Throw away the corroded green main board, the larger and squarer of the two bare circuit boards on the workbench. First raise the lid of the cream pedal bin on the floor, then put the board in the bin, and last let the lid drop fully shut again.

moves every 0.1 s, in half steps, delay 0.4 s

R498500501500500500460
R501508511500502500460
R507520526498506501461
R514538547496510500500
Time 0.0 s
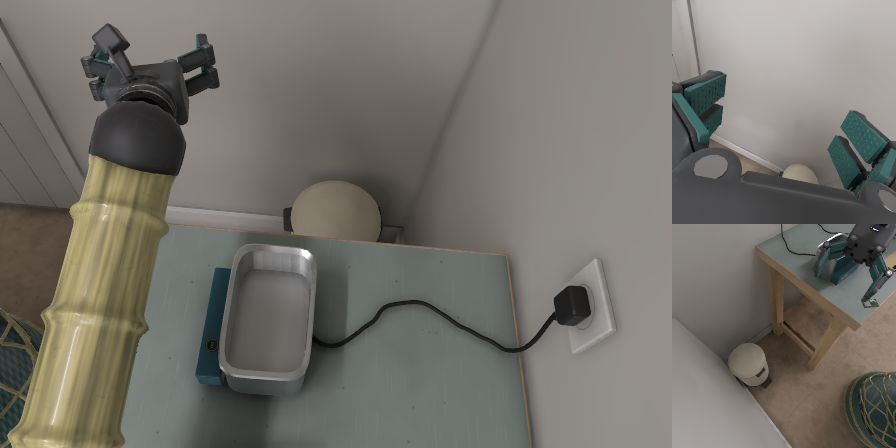C559 R452626383485537592598494518112e444632215

R520552564494514501500
R525560568495516503500
R527562567495518503500e496442561
R528562562494518501500e484426568
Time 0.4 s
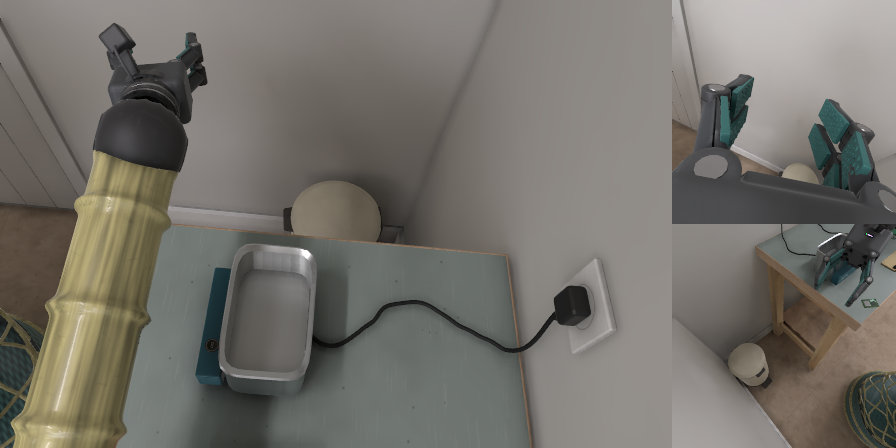C559 R454629387488538592599495515070e444630217

R529562559494518501500e464402578
R529560555494520501500e452392589
R533562553494522501500e450398597
R538568550495522503500e452408609
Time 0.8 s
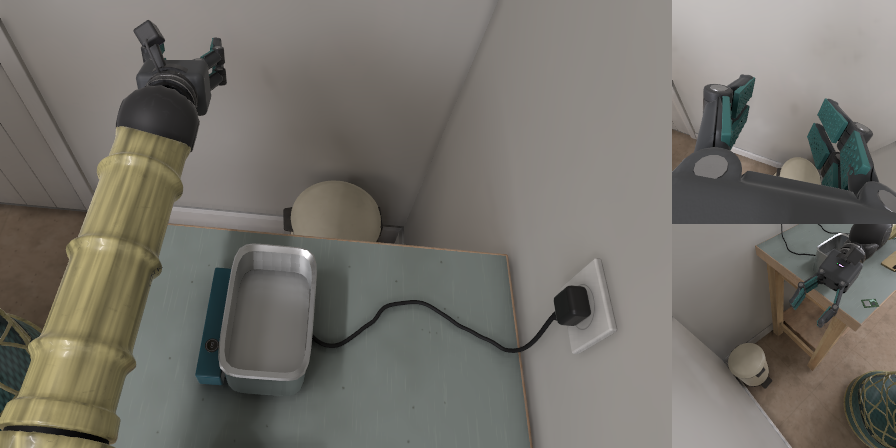C559 R459642402497542591600497504070e444618228

R540574549493524504500
R544578545492528502500
R545582542492528502500
R547586536491530505500e470466627
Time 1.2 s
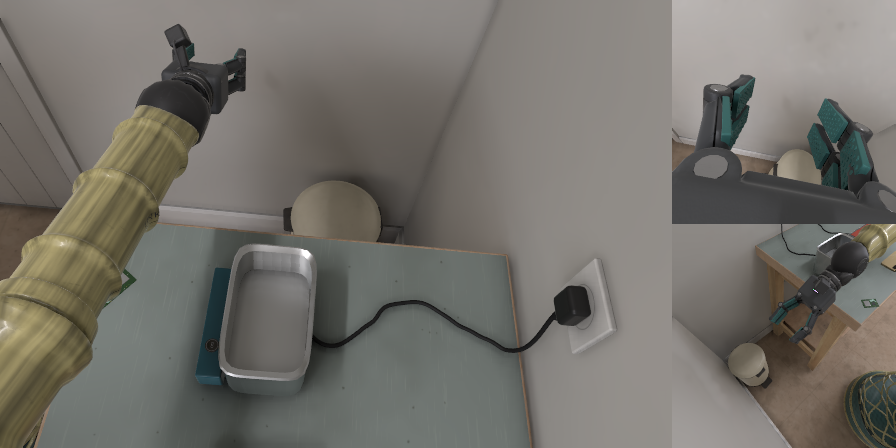C559 R466656414509546588600499490070e436598247

R550594530491534505500e473478632
R550598526491536505500e471486638
R547600520491536505500e472498635
R543600513492536506500
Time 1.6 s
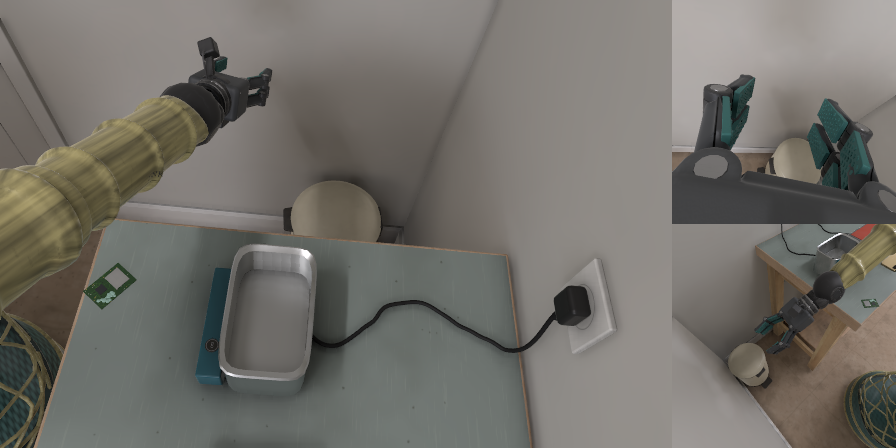C559 R475673423524551583596501472070e429586272

R541606505492538506500
R535606502492538506500e478524625
R529608498492538506500
R525608496493536508500e484542615
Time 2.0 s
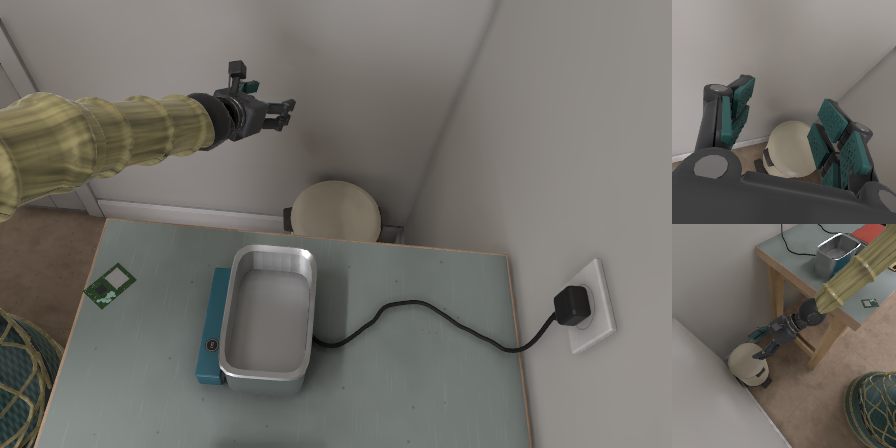C559 R486694428541558571586503449070e425584300

R517610493493536508500e486550610
R509612491493538508500e479554613
R501612493495536507500e485562603
R494612497495534507500e492568591
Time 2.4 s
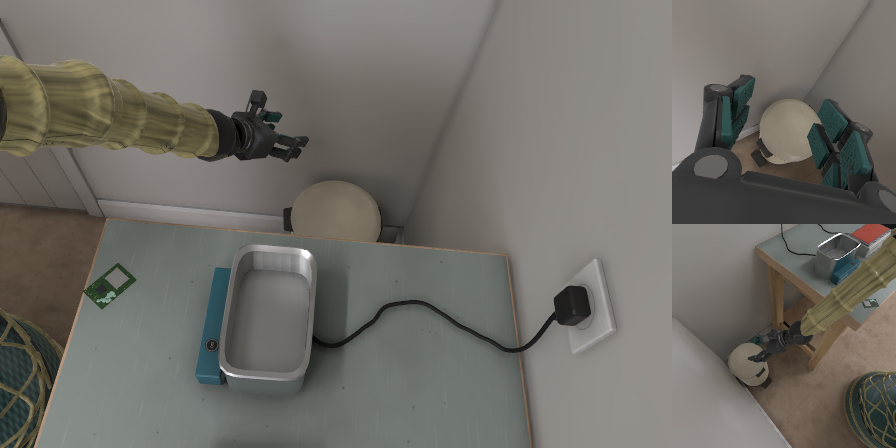C559 R494718429554564555569504427070e421589326

R490612494495534507500e485572592
R483610498495532507500e477572594
R476608501498532508500e497576572
R472604503498528508500e515576546
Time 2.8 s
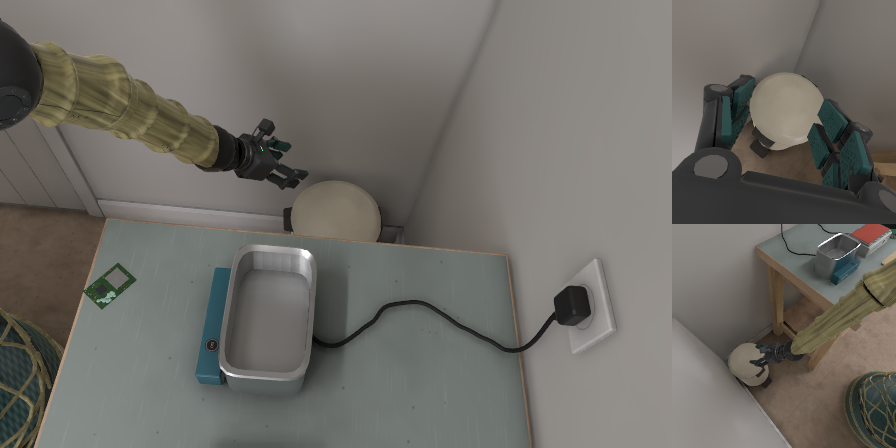C559 R495742427562569537547505412070e419601348

R470594503498524505500
R475570504497520504500
R480548504499514503500
R488526502
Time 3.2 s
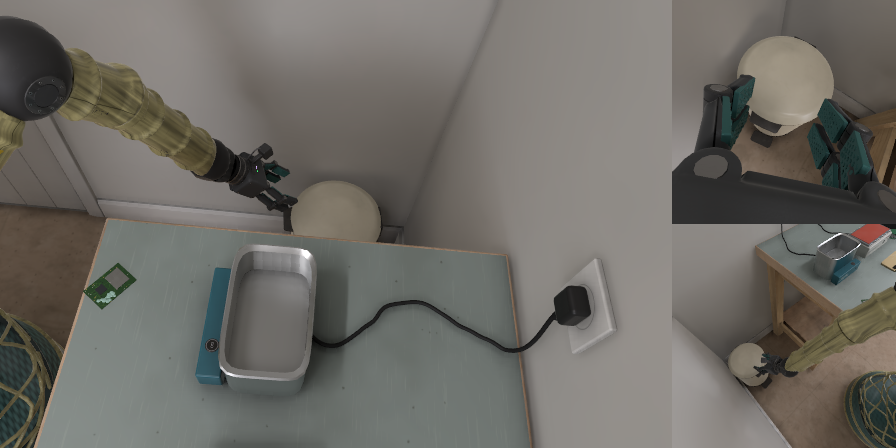C559 R491766427564574520524505403070e417617365

R496510500501502502500
hold
hold
R498502501499500498460
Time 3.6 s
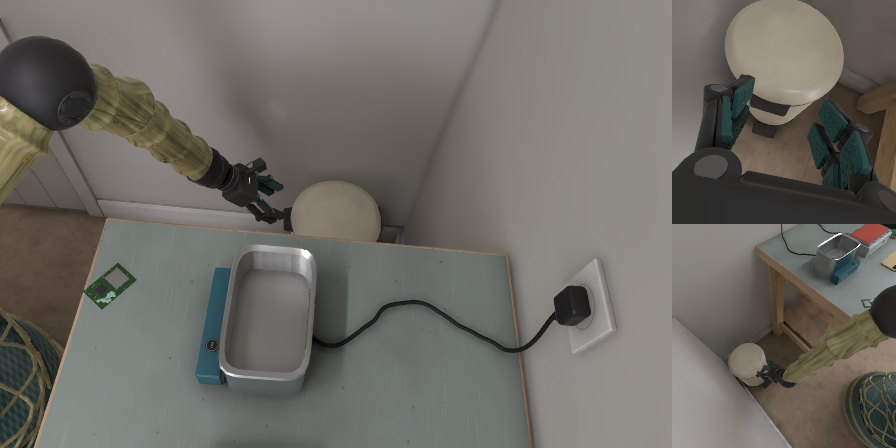C559 R486780428564576511512504401070e419630373

R496518505499500498460
R491538509498502496460
R488560511497504495460e521556514
R482574512497504495466e528574515
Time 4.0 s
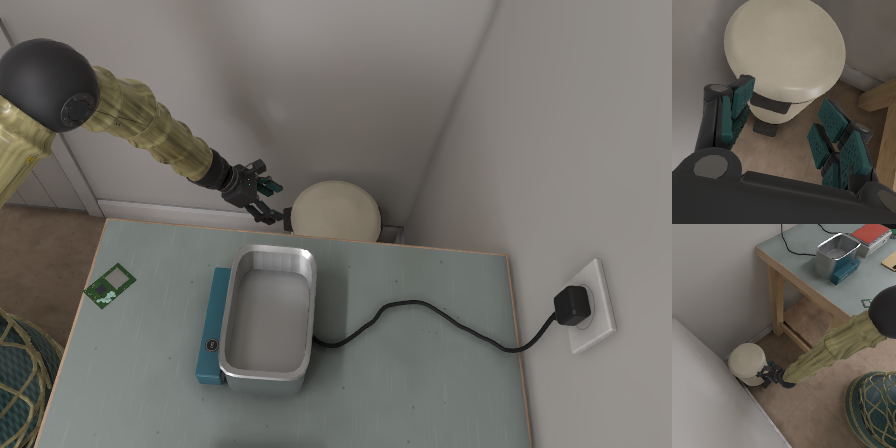C559 R486781428564576511511504401070e419631373

R484580513497504495500
R482582514496502493500
R493574513496502493500e518582513
R506570511498502496500e532578497
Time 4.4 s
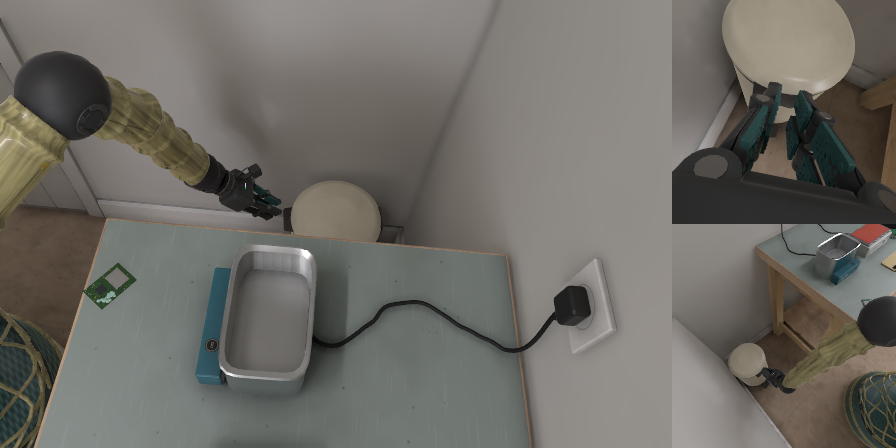C559 R484791430566575508509502400012e421638376

R519556506501502497500e525564496
R524544503
R529532503
R529522503
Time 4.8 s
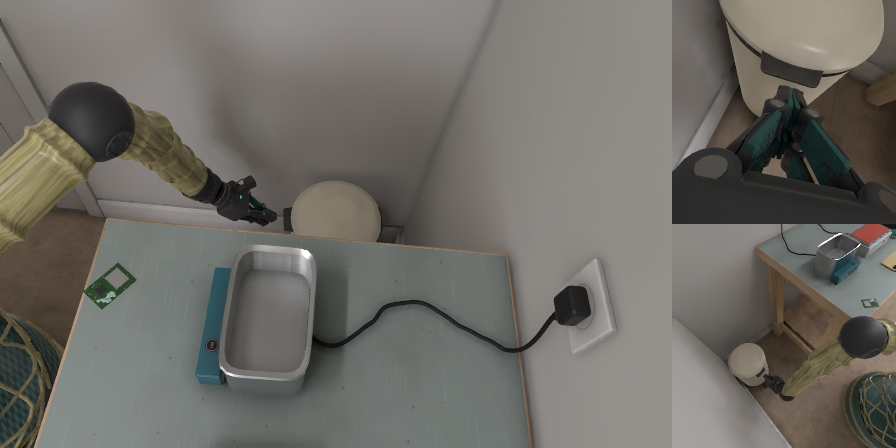C559 R482808433569572504507499400000e424656380

R519494501
R509470500
R507452501
R512444501502498499500
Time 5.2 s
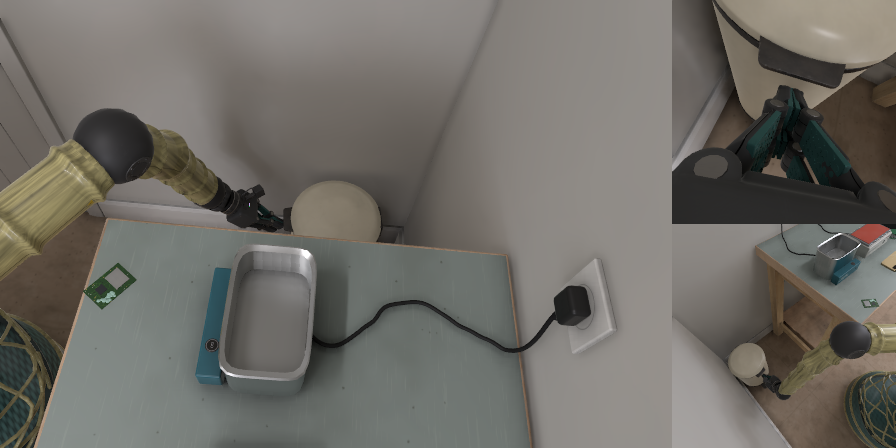C559 R487817433570571504506499400000e428668379

R523432501504496498500e502442483
R528422501504496500500e501436481
R534414500503496501500e502428474
R538408503504496500500
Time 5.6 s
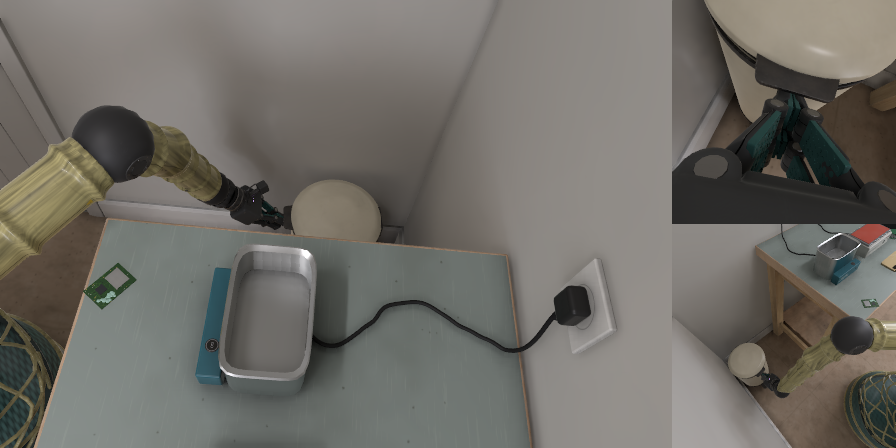C559 R490810434570571504507500400000e430665378

R544408502
R548412501504498498500
R556414504504496498500
R563418503504496500500e511456465
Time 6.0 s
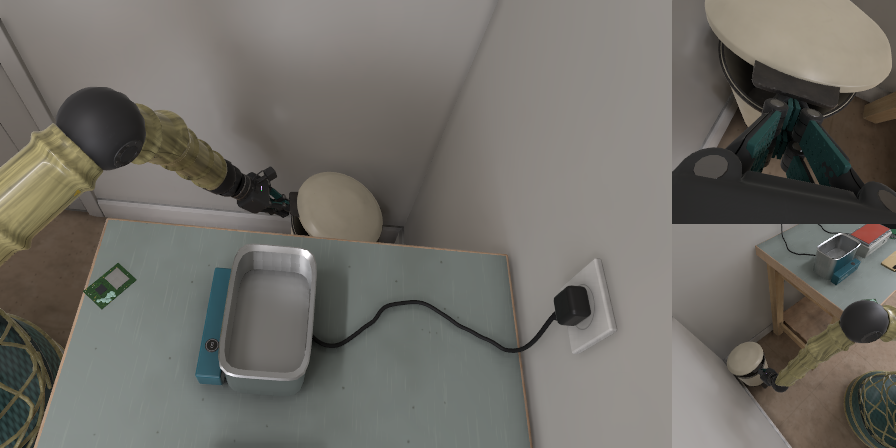C559 R496793434570571509510502401000e430651373

R570426504504496500500e513466466
R574432504504494500500e518476466
R580440505504494500500
R584446505506496499500
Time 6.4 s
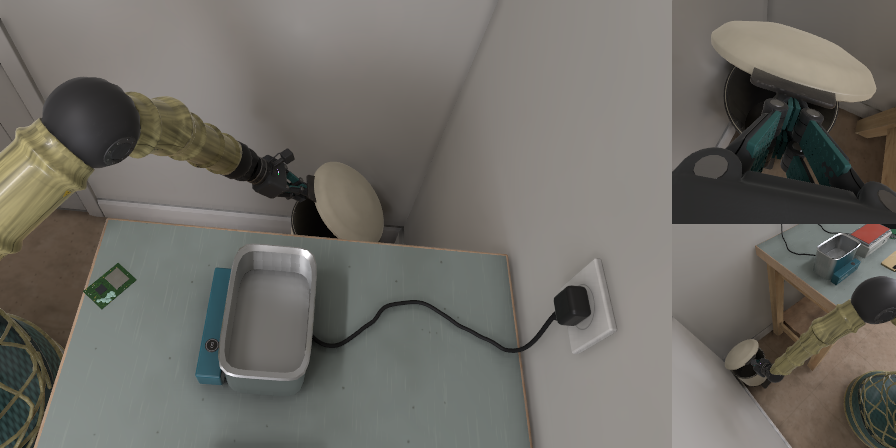C559 R507774435570570513513505401000e432638365

R584456505506496499500
R582466504504496498500
R574474504504496498500
R566482506
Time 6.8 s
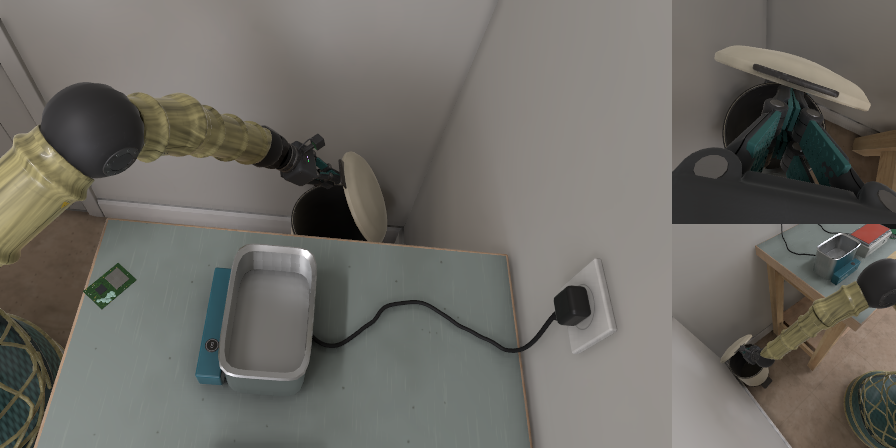C559 R524760435570570517516508402000e436633358

R558486503504498498500
R548492504504496498500
R533492503
R516490500503498501500
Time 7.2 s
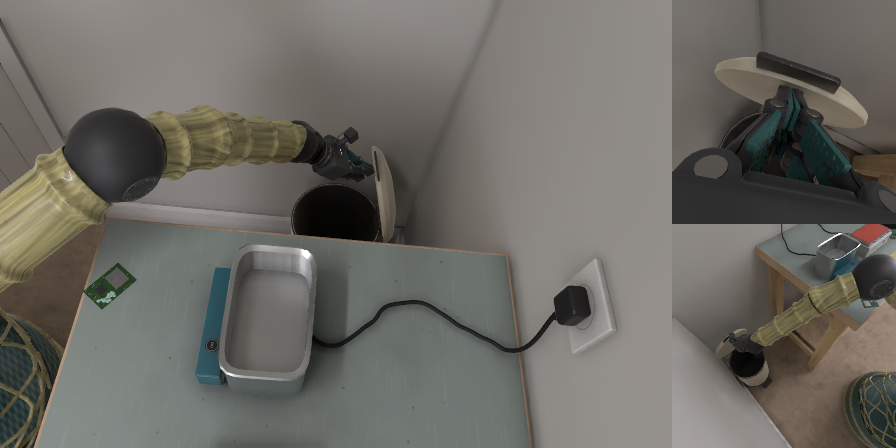C559 R541753436569569521519511402000e443636351

R491490500
R478488498
R481492499
hold
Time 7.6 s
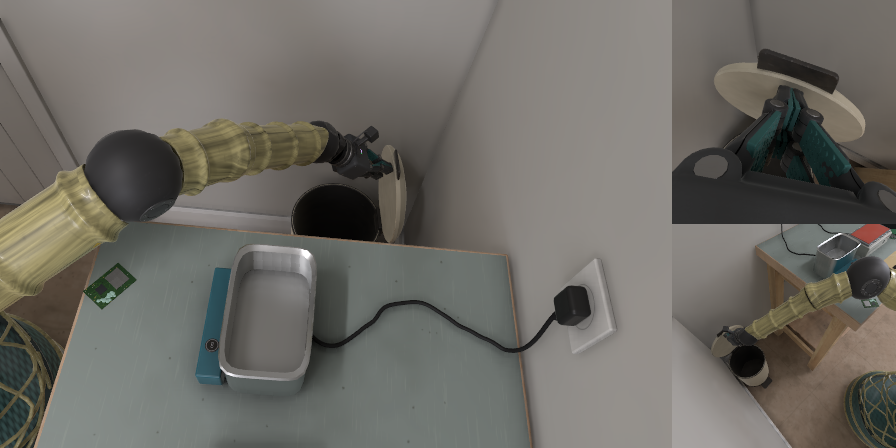C559 R550752437569568524521513403000e448642348

hold
hold
hold
hold
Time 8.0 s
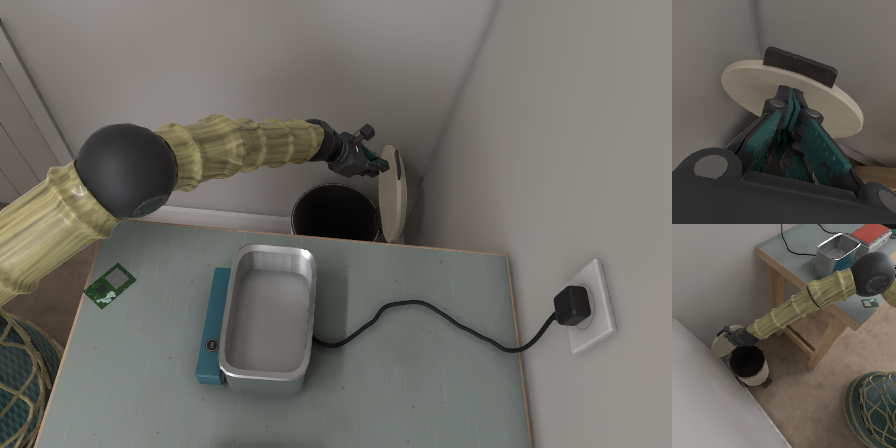C559 R547749437569568525521514403000e447638347

hold
R498498501e495498507
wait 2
R500500500
hold
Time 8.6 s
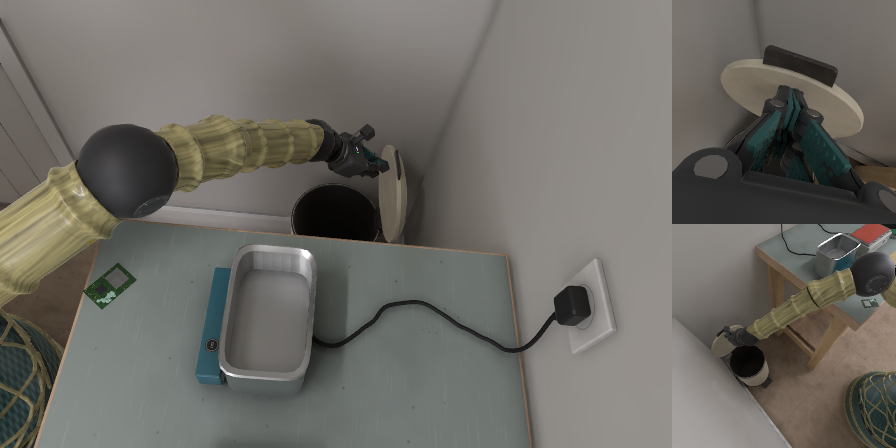C559 R547750436569568524521514403000e447638347

R488496499
R470490498500502500500
R446480497498504501500
R426472496498504501500
R409466494498504501500
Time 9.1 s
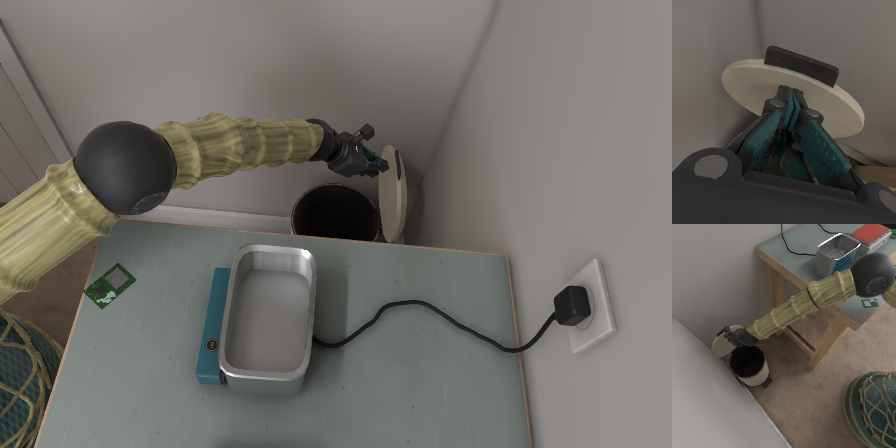C559 R547750437569568524521514403000e446638348

R399462493496506502500
R396460492496506502500e445428507
R398460491496506502500e442432506
R400460490497508504500e445436500
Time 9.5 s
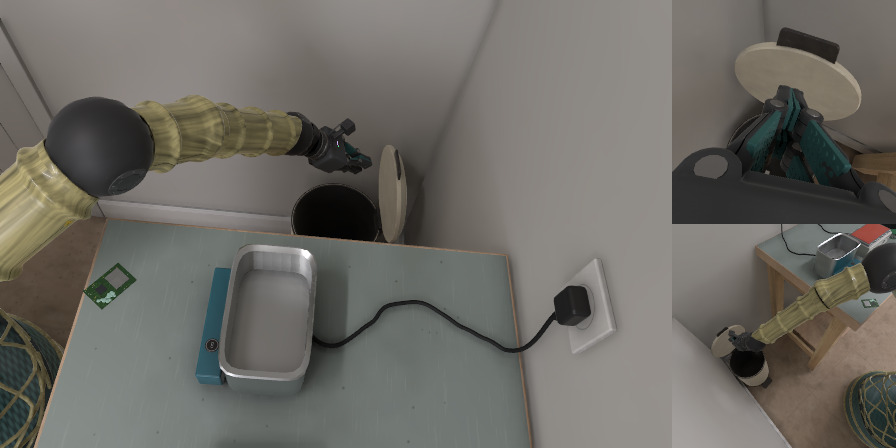C559 R534745436569569523519513403000e441629349

R399458488497508504500
R400454487496508502500
R400452487497508504500
R403450484496508505540
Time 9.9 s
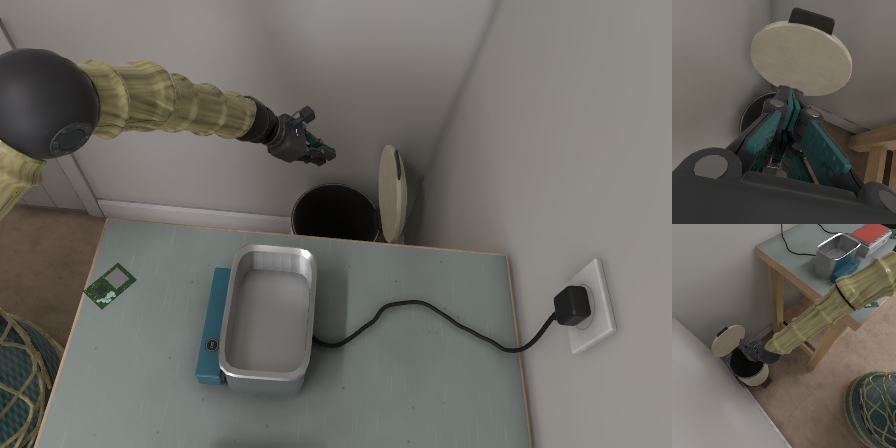C559 R512737434570569519515512402000e429614350

R402448482496508505540
R404448481497508504540e440444482
R407446479497508504540
R409442478496510505533
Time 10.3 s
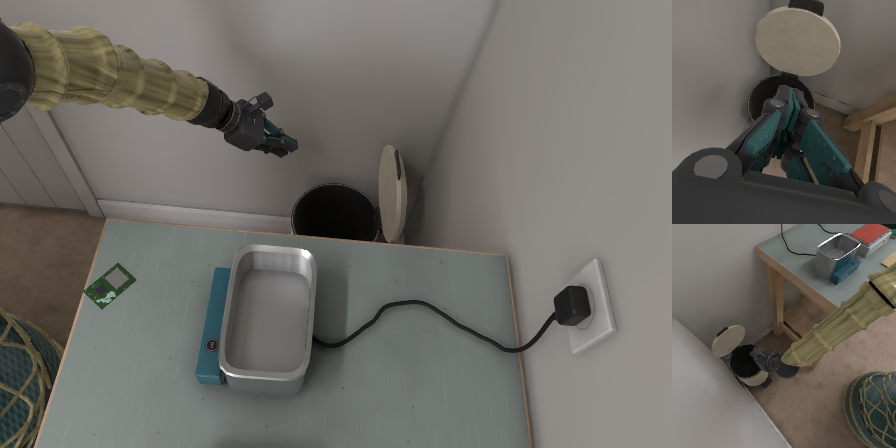C559 R490727431569571514509511401000e417600348

R412440474496510505500
R413440474497510504500
R414436471497510504500
R419434466496510505500
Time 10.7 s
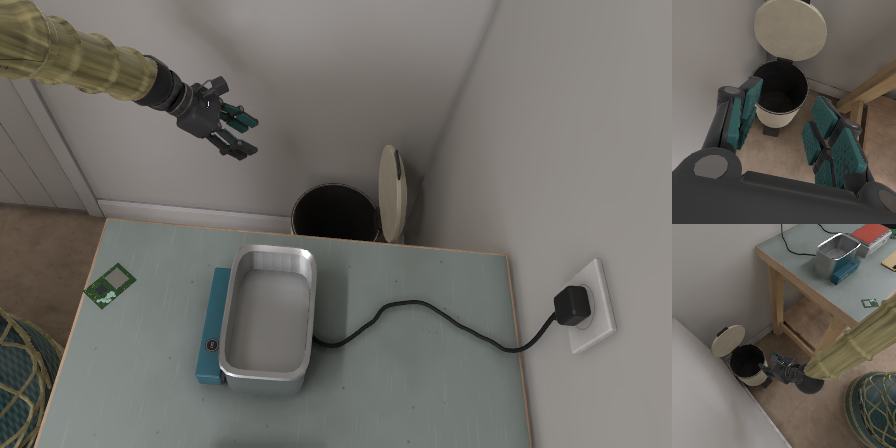C559 R469715426569572509503509400067e404587344

R423432462497512506500
R426430458498512505500
R433428454498512505500
R437428450497514506500
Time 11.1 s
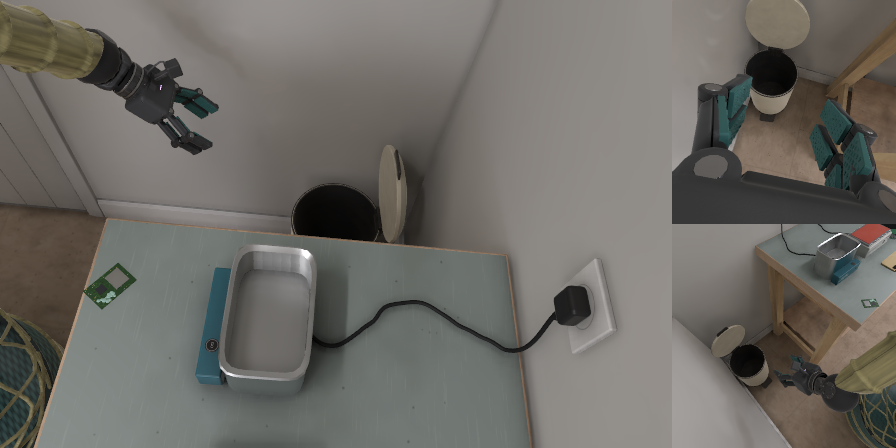C559 R451701420567574503496508400075e393577335

R445430443497514506500
R453432441497514506500e516484415
R461436439497514506500e567502405
R473444437498514505500e589516407
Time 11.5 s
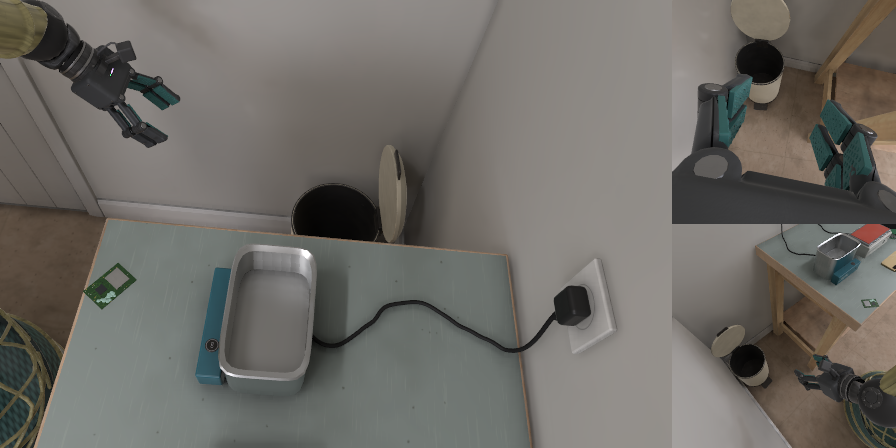C559 R435686410565576496487506401075e384568322

R481448435498514505500e585522412
R486450431498514505500e586530414
R494452424498516505500e594542414
R503458417498516505500e603556409
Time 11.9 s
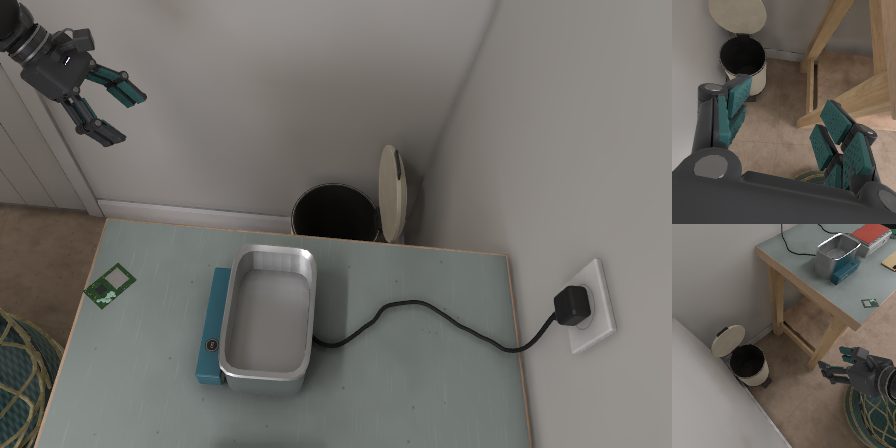C559 R426672397561578489477504403075e387564303

R510464408498516505500e582552407
R519472404498518505500e544536404
R523478399498518505500e520528401
R530488398498516505500e515530399
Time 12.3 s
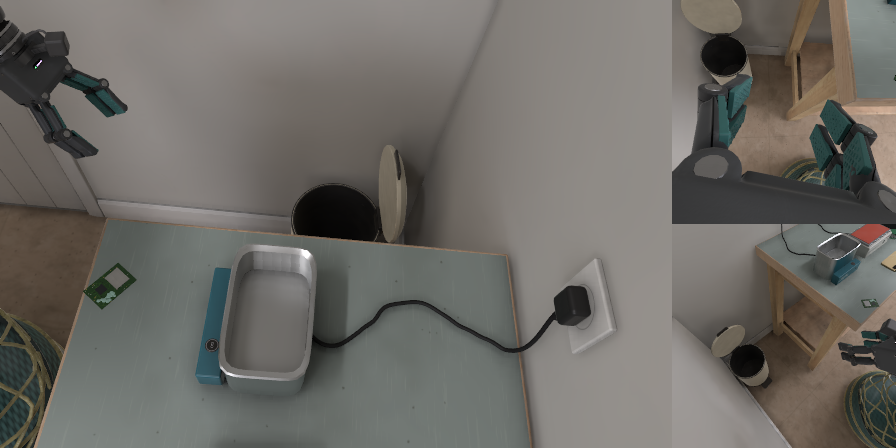C559 R423661381557581483467504406075e406570283

R538500396498516505500e517538396
R541508399498516505500e519544399
R542516401500516504500e521552403
R542522408500514504500e519556408
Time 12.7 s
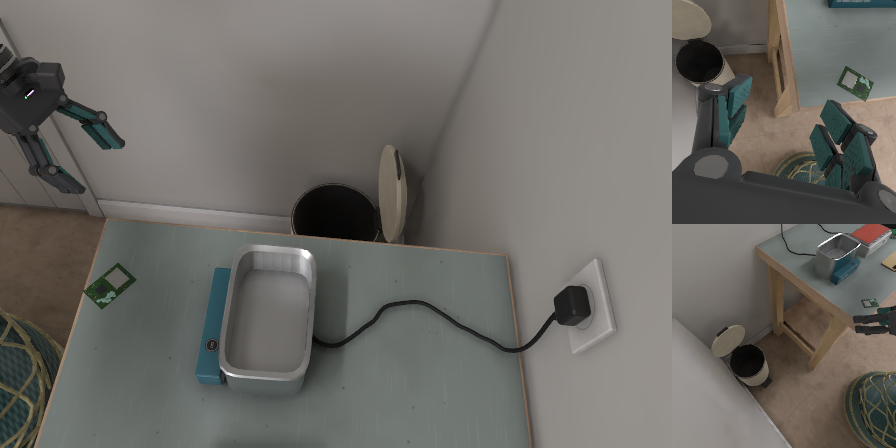C559 R427656360551583477456502410075e418579261

R539526416500512504500e518558418
R535526429499510503500e520558431
R525522446498508501500e523554449
R520518460498506501500e521548464
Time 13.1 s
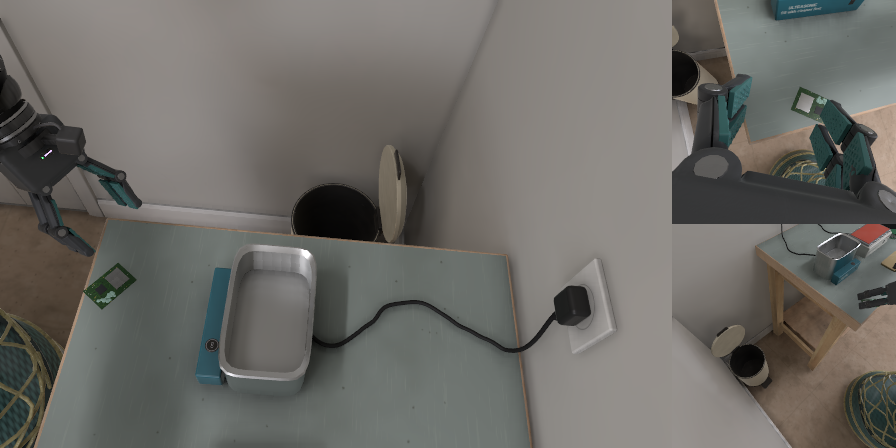C559 R436659338545585472446501416075e422589238

R515512472e517536473
R509508484500502500500e509522484
Re504508495
R500500500
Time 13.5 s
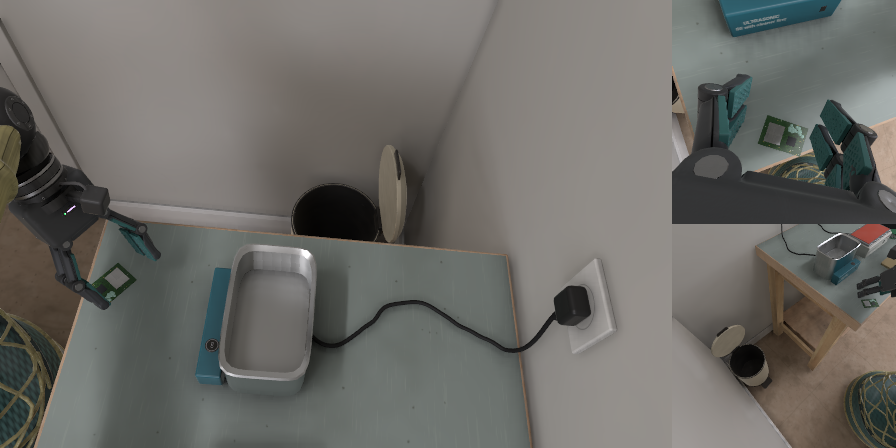C559 R443664324542586470441500419075e427602223

hold
hold
R487504505500504500493
R474510511500508500500
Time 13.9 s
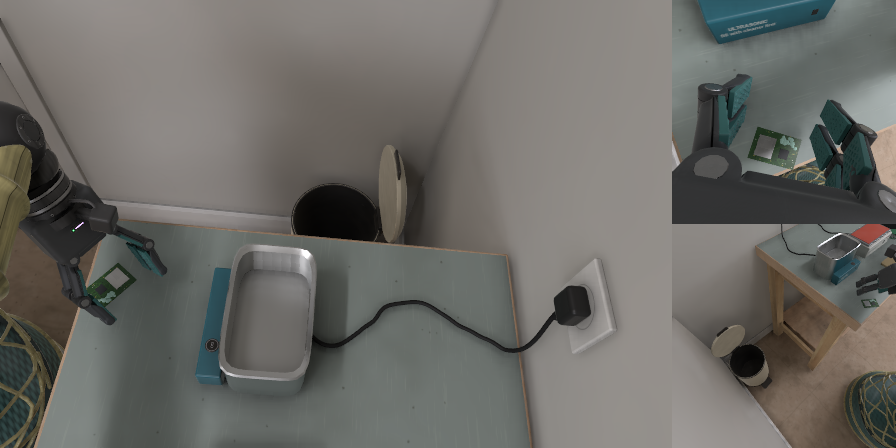C559 R445665321541586469440500420075e429608219

R471510513500508500500
R476510510500506500500
R487506505
hold
hold
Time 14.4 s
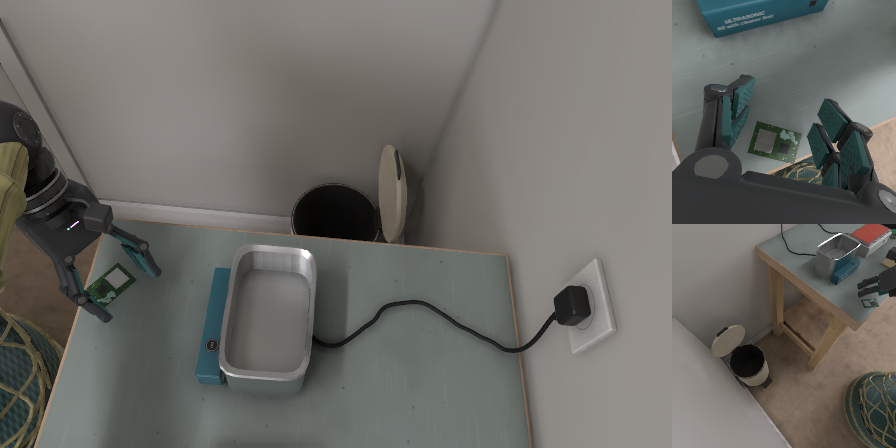C559 R442667322540586468437500422068e429605221

hold
R498500501
R498502501
R498506501498498501500
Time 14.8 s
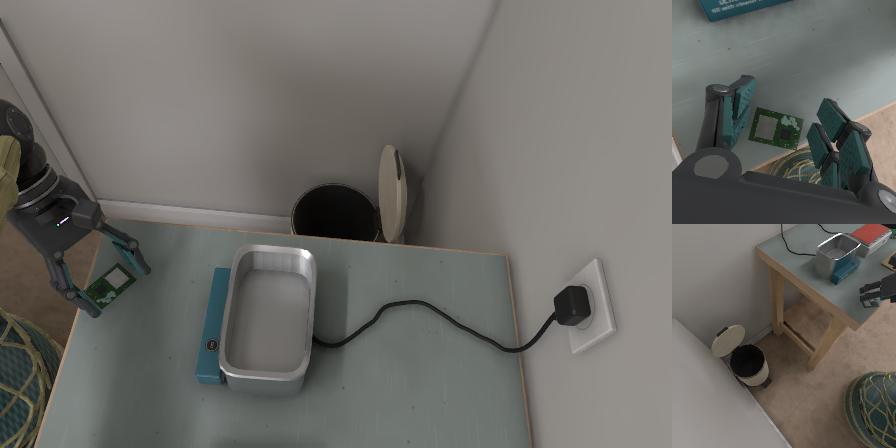C559 R439668323539586467435500424068e428603223

R498508501
R500510500500500500500
R500510500
R500510500
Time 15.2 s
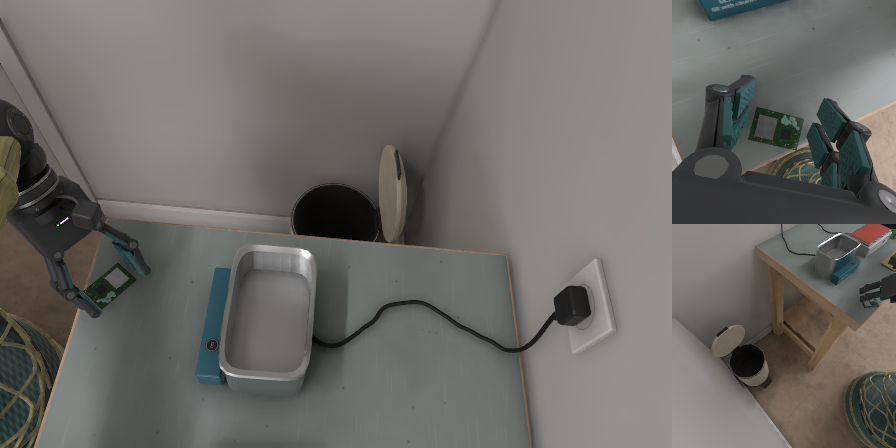C559 R439668323539586467436500424068e428603223

R498510501
R498500501
hold
hold
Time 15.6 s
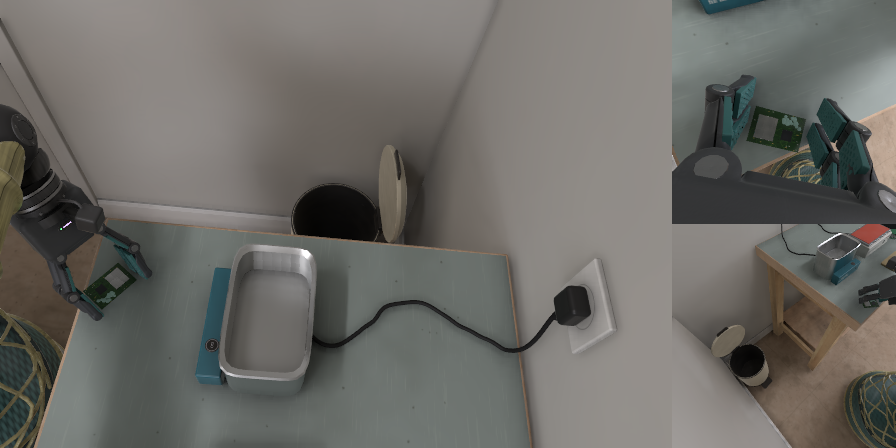C559 R439671323539586467436500423068e429603224

hold
hold
hold
R498502501
R498504501500500500489
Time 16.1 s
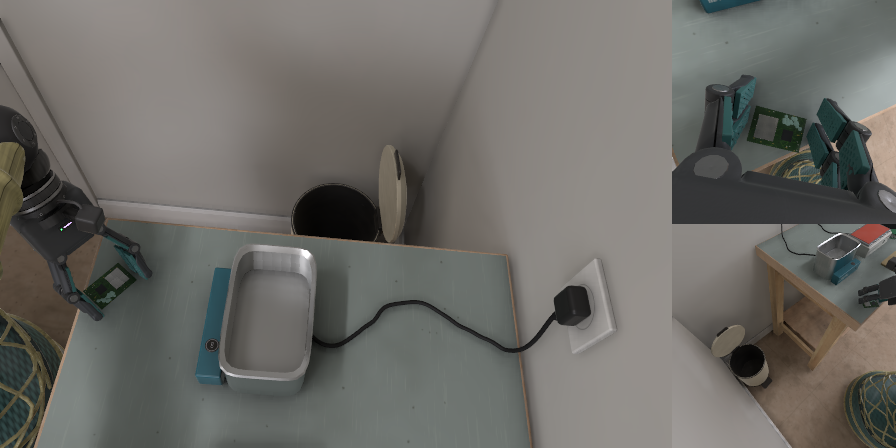C559 R439671323539586467436500423068e429603224

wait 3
R502508499
hold
hold
R502498499
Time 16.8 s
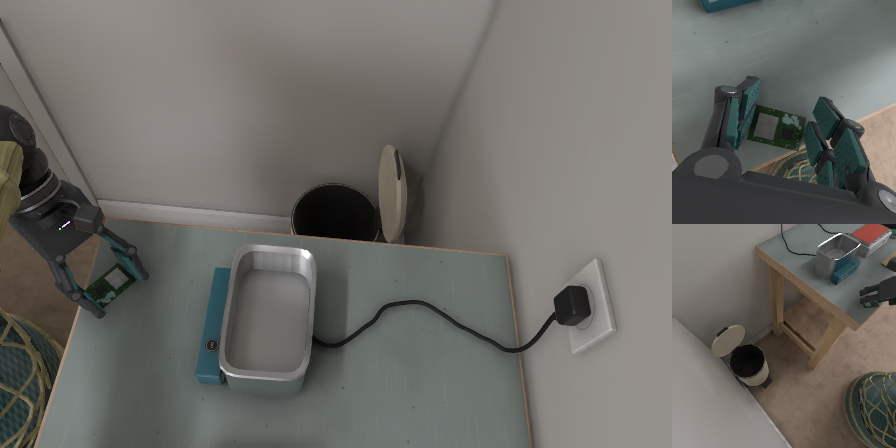C559 R439671323539586467436500423059e428603224

R501488502
R502474512499504498500
R502460526501510497500
R502450546501518497500
R503440562502526495500e479440575
R506434576503530494500
